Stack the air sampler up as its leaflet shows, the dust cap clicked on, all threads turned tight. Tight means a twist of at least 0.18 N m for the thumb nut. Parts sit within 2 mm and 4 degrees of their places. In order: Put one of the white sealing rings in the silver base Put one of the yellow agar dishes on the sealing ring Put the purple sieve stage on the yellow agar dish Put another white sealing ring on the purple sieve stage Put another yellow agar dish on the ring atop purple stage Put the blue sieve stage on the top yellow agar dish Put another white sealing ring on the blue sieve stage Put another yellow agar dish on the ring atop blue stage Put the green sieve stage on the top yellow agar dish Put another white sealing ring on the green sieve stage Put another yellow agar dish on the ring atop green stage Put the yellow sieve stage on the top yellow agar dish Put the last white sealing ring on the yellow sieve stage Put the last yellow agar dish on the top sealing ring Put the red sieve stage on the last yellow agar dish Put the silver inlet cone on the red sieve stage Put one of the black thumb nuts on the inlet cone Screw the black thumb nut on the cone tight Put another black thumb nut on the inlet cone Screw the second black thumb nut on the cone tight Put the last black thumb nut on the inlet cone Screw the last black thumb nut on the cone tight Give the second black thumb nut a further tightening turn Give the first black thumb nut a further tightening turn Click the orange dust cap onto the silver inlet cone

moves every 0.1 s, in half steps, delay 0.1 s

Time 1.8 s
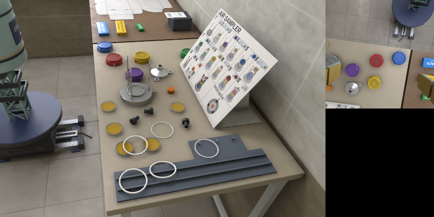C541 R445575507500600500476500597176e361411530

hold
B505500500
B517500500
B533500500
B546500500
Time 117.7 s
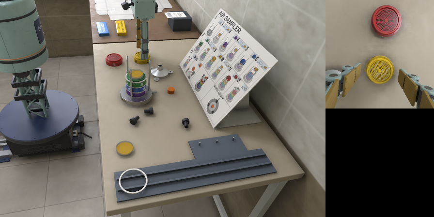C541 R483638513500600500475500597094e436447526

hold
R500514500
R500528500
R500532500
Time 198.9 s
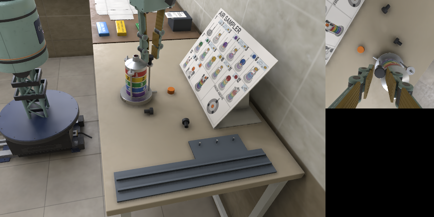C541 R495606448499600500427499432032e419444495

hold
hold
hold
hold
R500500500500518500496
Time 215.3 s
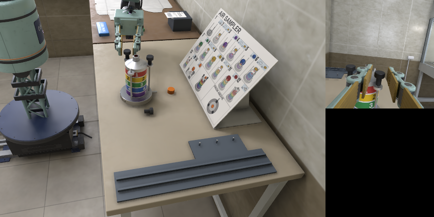C541 R473609458507506400400500493038e466486542

R500498500517500501500
R500494500528500502500
R499498498537500504500
R497494497543502504500
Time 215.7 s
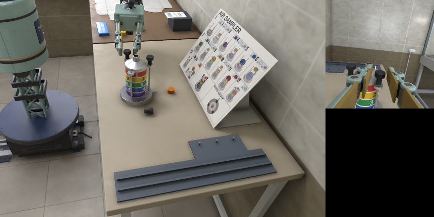C541 R474608458507518402400500493038e462478542

R499494498547500503500
R501494498549500502500
R501492496549500502500
R501494496549500502500
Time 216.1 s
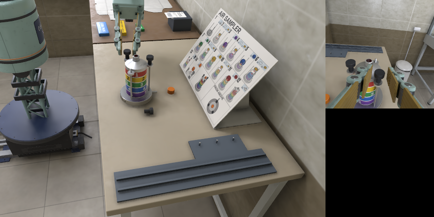C541 R473607457506547412400500493038e446455537

R501494496549500502500
R499496496549500502500
R498496494549500502500
R500496494545500503500
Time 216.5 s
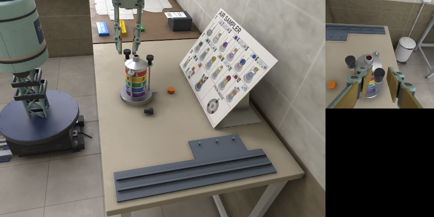C541 R473606456503575433400499494038e424436526

R500496494542498502500
R503500495538498501500
R500498494534500500500
R499500496530500502500
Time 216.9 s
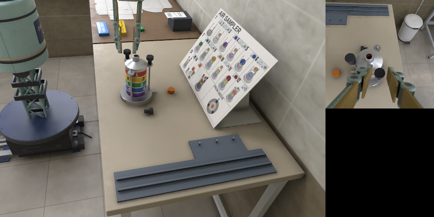C541 R474606455502589455400499493038e414430518

R499500496529500500500
R499500496529500500500
R499502496528500502500
R499502496528500502500
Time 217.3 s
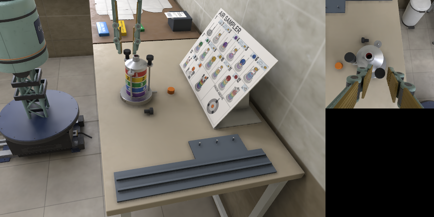C541 R474605455502595470400500493038e410429512

R497502497532500503500
R499500496534500502500
R501502498532500501500
R500502500525500501500
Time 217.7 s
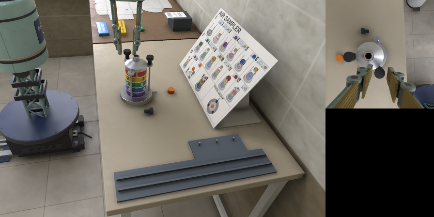C541 R474605454500600493400500493038e408432502

R498502501516500499500
hold
R500500500
hold
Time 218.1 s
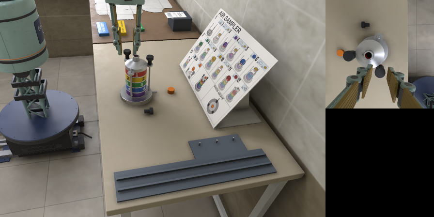C541 R474605454500600500400500493038e408433498

hold
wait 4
R499500498500466500494
R499500498500432500500
R500500500500416500500
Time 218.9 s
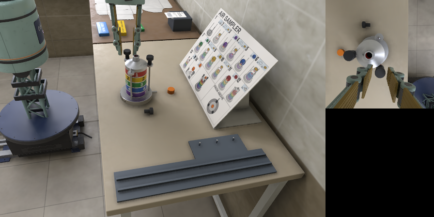C541 R474605454500600500402500478038e408433498

R500500500500416500500
R500500500500426500489
R500500500500456500500
R500500500500484500500
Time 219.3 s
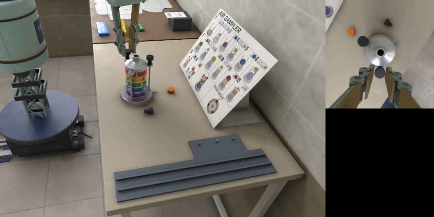C541 R474605454500600500428500430025e408434498

hold
R500500500500510500495
R500500500500540500500
R500500500500570500500
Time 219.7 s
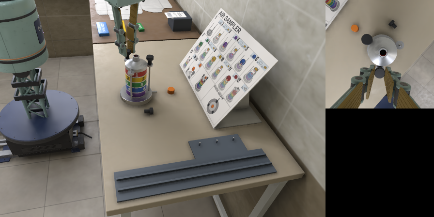C541 R474605454500600500427500432025e408434498

R500500500500582500500
R500500500500584500500
R500500500500584500500
R500500500500584500500
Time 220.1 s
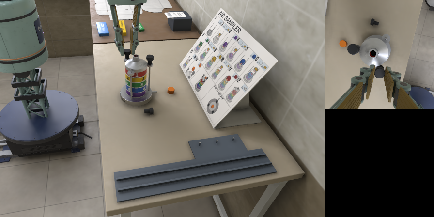C541 R474605454500600500401500484025e408433498

R500500500500584500500
R500500500500584500500
R500500500500584500500
R500500500500584500500
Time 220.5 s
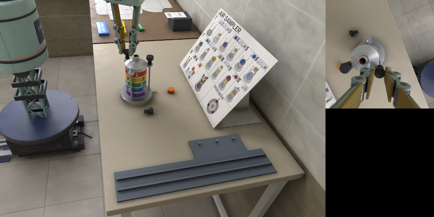C541 R474605454500600500410500543025e408433498

R500500500500584500500
R500500500500584500500
R502500499500584500500
R502500499500584500500
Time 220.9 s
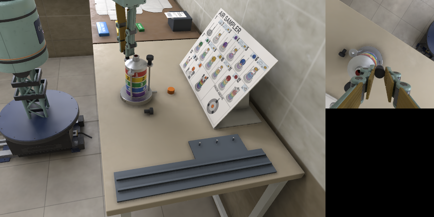C541 R474606454500600500444500583025e408433498

R502500499500584500500
R500500500500582500500
R500500500502582499500
R502500499500584500500
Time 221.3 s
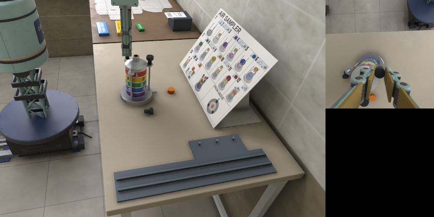C541 R474606454500600500500500600025e408434498

R502500499500584500500
R502500499500584500500
R500500500499584498500
R500500500499584498500
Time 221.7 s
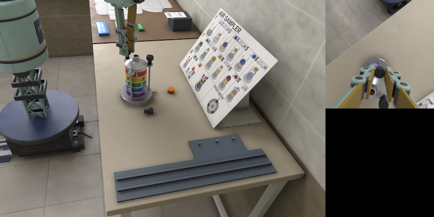C541 R474606454499600500563500578025e408434498

R500500500499584498500
R502500499500584500500
R502500499500584500500
R500500500502584499500
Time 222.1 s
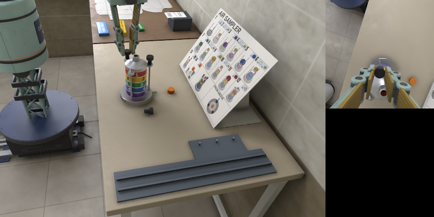C541 R474606454500600500594500535025e408434498

R500500500500584500500
R500500500500584500500
R500500500500584500500
R500500500500584500500
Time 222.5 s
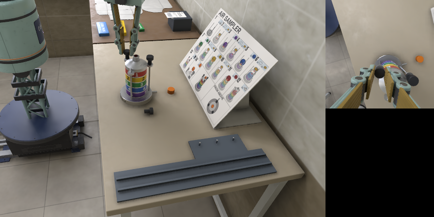C541 R474606454500600500595500468025e408434498

R500500500500584500500
R500500500500584500500
R500500500499584498500
R500500500499584498500
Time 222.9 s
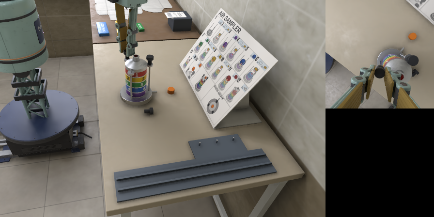C541 R474606454500600500566500425025e408434498

R500500500500584500500
R500500500500584500500
R500500500500584500500
R500500500500584500500
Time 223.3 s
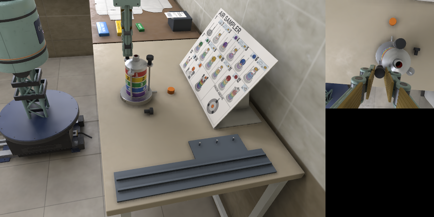C541 R474606454500600500511500401025e408434498

R500500500500578500500
R500500500500550500500
hold
hold
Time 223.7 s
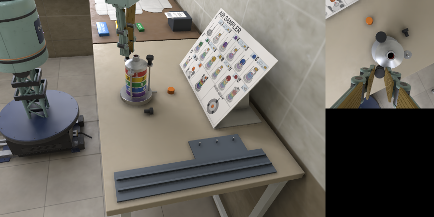C541 R474606454500600500460500408025e408434498

hold
R500500500500500500510
R500500500500500500507
hold
hold
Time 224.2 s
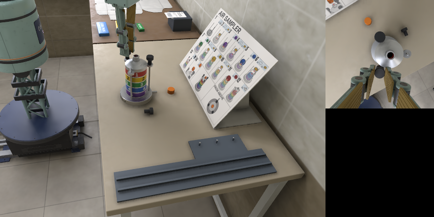C541 R474606454500600500460500408032e408434498

R500500500500482500500
R500500500500450500500
R500500500500426500500
R500500500500416500500
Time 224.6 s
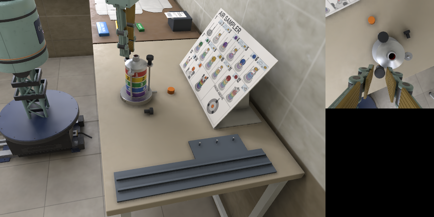C541 R474606454500600500475500403032e408434498

R500500500500416500500
R500500500500416500500
R500500500500416500500
R500500500500416500500
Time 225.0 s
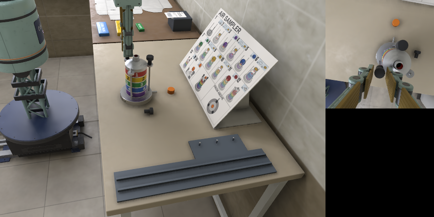C541 R474606454500600500541500409032e408434498

R500500500500416500500
R500500500500416500500
R500500500500416500500
R500500500500416500500
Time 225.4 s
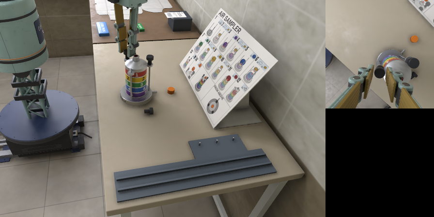C541 R474606454500600500586500448032e408434498

R500500500500416500500
R500500500500416500500
R500500500500416500500
R500500500500418500500
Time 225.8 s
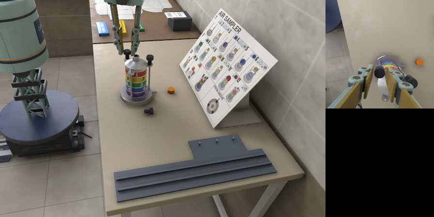C541 R474606454500600500600500507032e408434498

R500500500500418500500
R500500500500416500500
R500500500500416500500
R500500500500416500500
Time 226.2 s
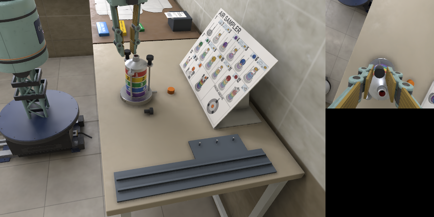C541 R474606454500600500583500556032e408434498

R500500500500416500500
R500500500500416500500
R500500500500416500500
R500500500500416500500
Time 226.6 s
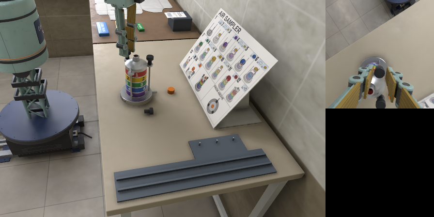C541 R474606454500600500530500596032e408434498

R499500498500416500500
R499500498500418500500
R500500500500418500500
R501500502498416501500
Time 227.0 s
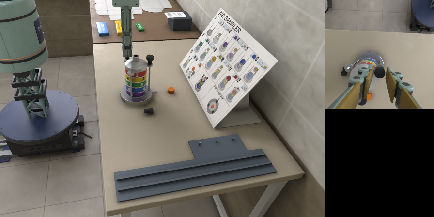C541 R474606454500600500471500596032e408434498

R500500500498416501500
R500500500500416500500
R500500500500416500500
R500500500500416500500
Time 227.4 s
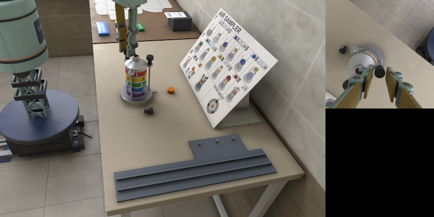C541 R474606454500600500421500562032e408434498

R500498500500416500500
R499500498500416500500
R500500500500418500500
R500500500500418500500
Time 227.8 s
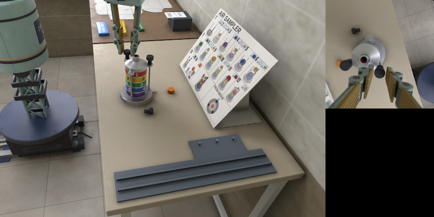C541 R474606454500600500400500506032e408434498

R500500500500416500500
R500500500500416500500
R500500500500416500500
R500500500500428500489
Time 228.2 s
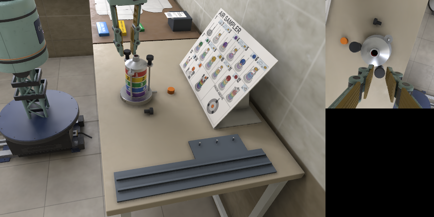C541 R474606454500600500414500448032e408434498

R500500500500460500500
hold
hold
R500500500500500500500
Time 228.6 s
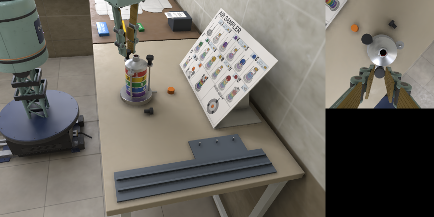C541 R474606454500600500430500428025e408434498

hold
R500500500500512500500
R500500500500544500500
R500500500500572500500
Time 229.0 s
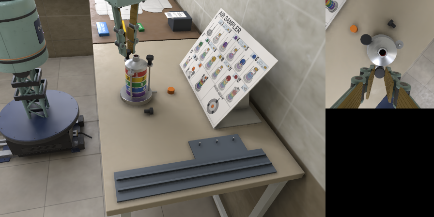C541 R474606454500600500422500438025e408434498

R500500500500582500500
R500500500500584500500
R500500500500584500500
R500500500500584500500
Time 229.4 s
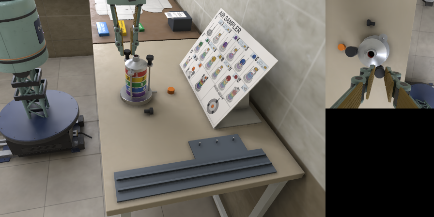C541 R474606454500600500400500493025e408434498

R500500500500584500500
R500500500500584500500
R500500500500584500500
R500500500500584500500
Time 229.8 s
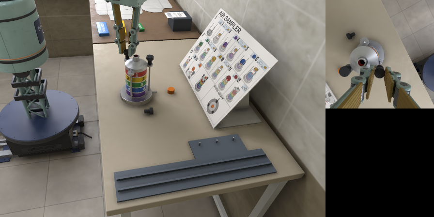C541 R474606454500600500410500544025e408434498

R500500500500584500500
R500500500500584500500
R500500500500584500500
R500500500500584500500
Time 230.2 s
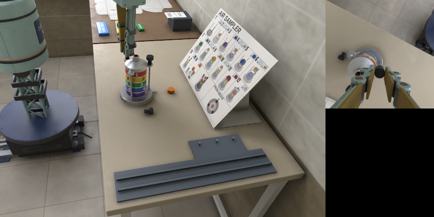C541 R474606454500600500458500591025e408434498

R500500500500584500500
R500500500500582500500
R500500500500582500500
R500500500500584500500
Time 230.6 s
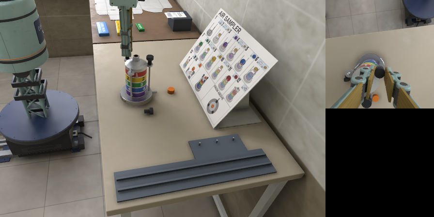C541 R474606454500600500517500599025e408434498

R500500500500584500500
R500500500500584500500
R500500500500584500500
R500500500500584500500
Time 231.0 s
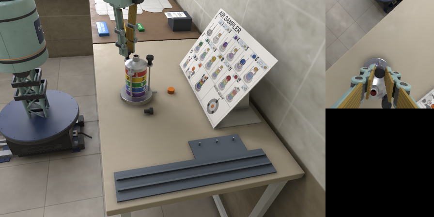C541 R474606454500600500564500577025e408434498

R500500500500584500500
R500500500500584500500
R500500500500584500500
R500500500500584500500
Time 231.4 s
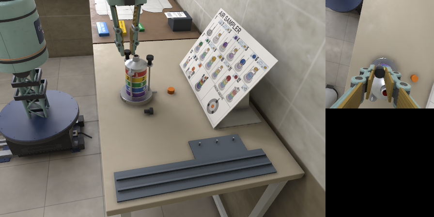C541 R474606454500600500596500526025e408434498

R500500500500584500500
R500500500500584500500
R500500500500584500500
R500500500500584500500
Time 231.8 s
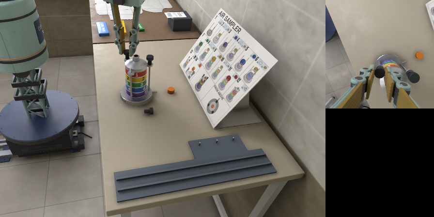C541 R474606454500600500594500467025e408434498

R500500500500582500500
R500500500500582500500
R500500500500584500500
R500500500500584500500
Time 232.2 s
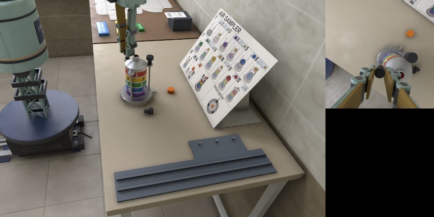C541 R474606454500600500553500415025e408434498

R500500500500584500500
R500500500500584500500
R500500500500584500500
R500500500500584500500
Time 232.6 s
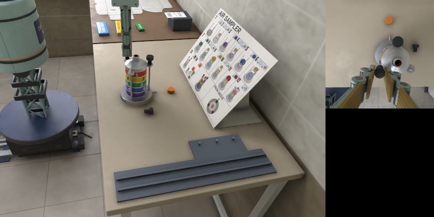C541 R474606454500600500495500400025e408434498

R500500500500576500500
R500500500500546500500
hold
R500500500500502500500
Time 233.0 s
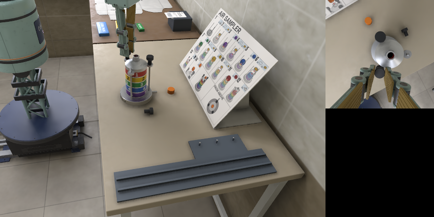C541 R474606454500600500460500408025e408434498

hold
hold
R500500500500500500510
R500500500500500500507
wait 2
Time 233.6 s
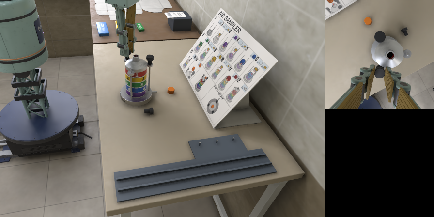C541 R474606454500600500460500408029e408434498

hold
hold
hold
hold
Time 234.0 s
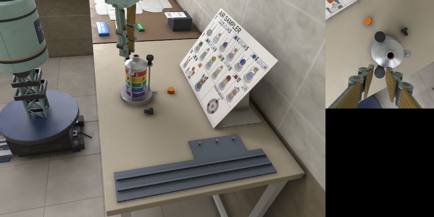C541 R474606454500600500460500408032e408434498

hold
R500500500500466500500
R500500500500432500500
R500500500500416500500
R500500500500416500500
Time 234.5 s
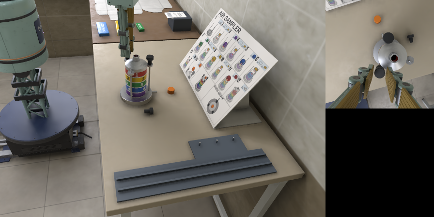C541 R474606454500600500490500401032e408434498

R500500500500416500500
R500500500500416500500
R500500500500418500500
R500500500500418500500
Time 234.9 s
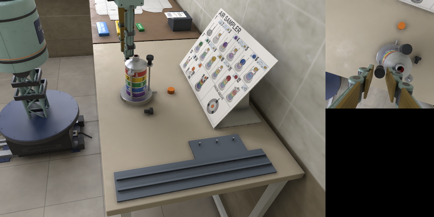C541 R474606454500600500554500416032e408434498

R500500500500416500500
R500500500500416500500
R500500500500416500500
R500500500500416500500
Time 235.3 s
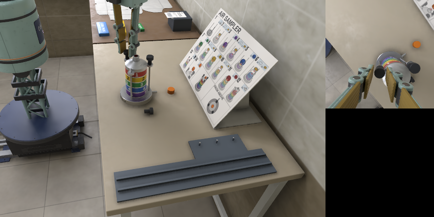C541 R474606454500600500592500462032e408434498

R500500500500416500500
R500500500500416500500
R500500500500416500500
R500500500500416500500
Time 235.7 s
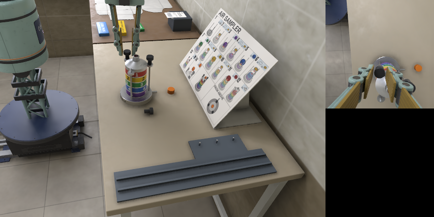C541 R474606454500600500599500514032e408434498

R500500500500418500500
R500500500500418500500
R500500500500416500500
R500500500498416501500
